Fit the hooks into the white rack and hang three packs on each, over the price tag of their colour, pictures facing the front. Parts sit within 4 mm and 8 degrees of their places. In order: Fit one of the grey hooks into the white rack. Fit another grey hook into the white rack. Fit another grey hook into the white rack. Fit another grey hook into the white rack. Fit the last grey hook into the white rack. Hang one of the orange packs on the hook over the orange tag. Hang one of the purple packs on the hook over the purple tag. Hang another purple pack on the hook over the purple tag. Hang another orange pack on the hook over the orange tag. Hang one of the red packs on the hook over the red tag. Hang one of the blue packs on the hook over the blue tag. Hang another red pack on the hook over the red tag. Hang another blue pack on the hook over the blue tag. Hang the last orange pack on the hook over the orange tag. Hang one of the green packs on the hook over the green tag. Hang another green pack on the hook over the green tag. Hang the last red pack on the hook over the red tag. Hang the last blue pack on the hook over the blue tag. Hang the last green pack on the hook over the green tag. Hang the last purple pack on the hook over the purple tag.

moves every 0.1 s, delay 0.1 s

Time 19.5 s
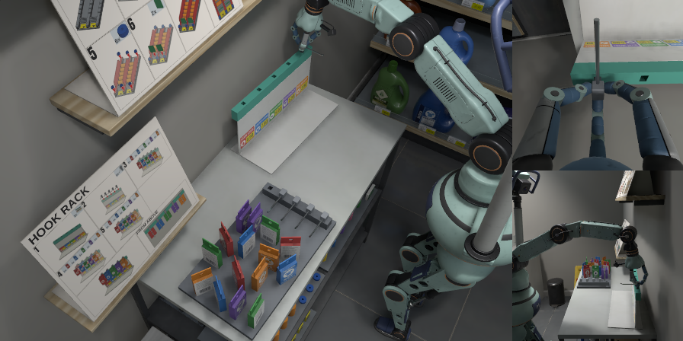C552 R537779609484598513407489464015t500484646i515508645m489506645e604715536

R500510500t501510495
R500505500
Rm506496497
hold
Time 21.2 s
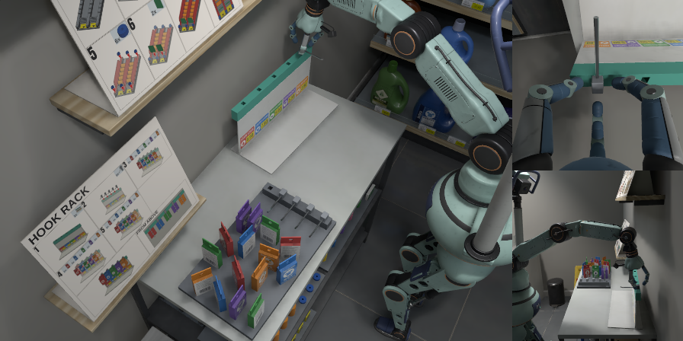C552 R537776608484598513407489466040t500470646i525515646m478512646e605713534

R493497453500515500500t500501500i500500501m500500501
R492507443500519500500t500502500i498499500m501499500
R492514440500521499500t500496502i505503503m492505503
R491516439500521499500
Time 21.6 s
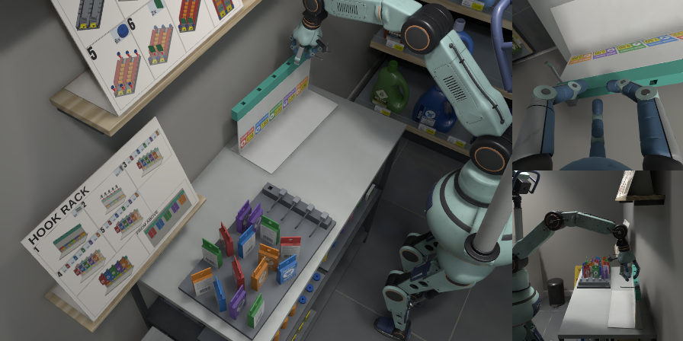C552 R533778585487598518401489492031t500475646i521512645m481510645e605697519

R491517438499521500500
R491517439499521500500m498501501
R491516439499521499500
R491516439499521499500
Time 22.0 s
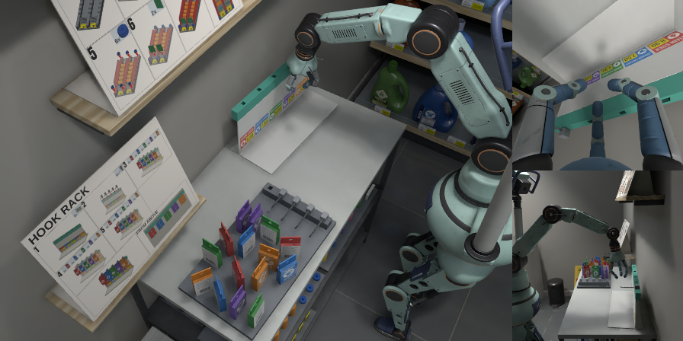C552 R529786558494598520403489523038t500473646i523513647m477514647e603691506

R491516439500521500500
R491516439500521500500
R491517439499522500500
R491517440499522499500
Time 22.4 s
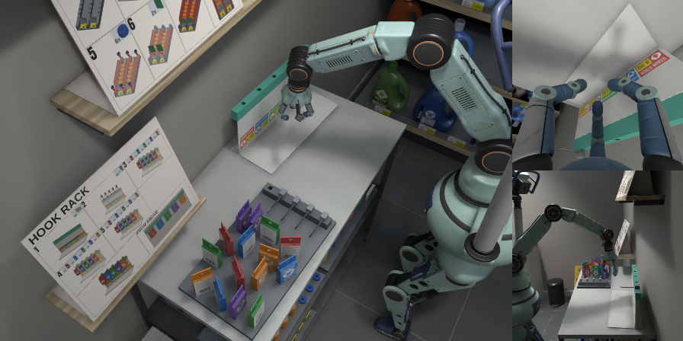C552 R525793532500598522416489552037t500473646i523513647m477513647e599691495

R491516439499521499500
R491516439499521500500
R491517439500521500500
R491517439500521500500
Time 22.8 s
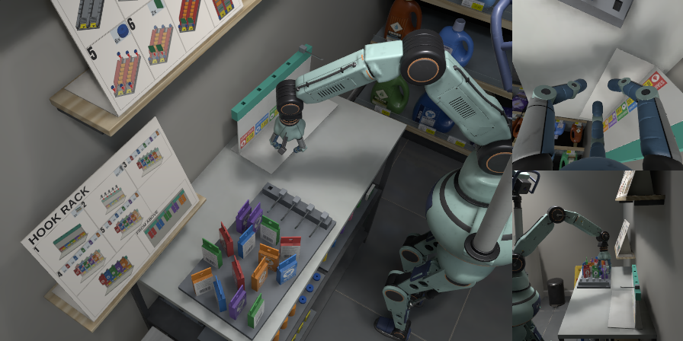C552 R521800505508598520436489576037t500473646i523513647m477513647e592696484

R492519444499519500500
R493523452499517500500
R495525467499512500500
R498525485
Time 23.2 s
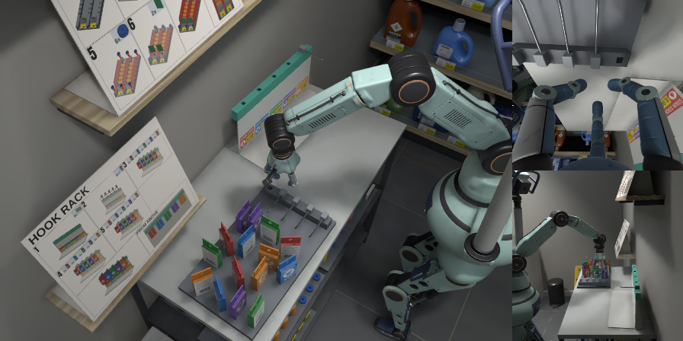C552 R518810484512598518457489590037t500473646i523513647m477513647e585703476

R500519496499502501500
R500509500
hold
hold
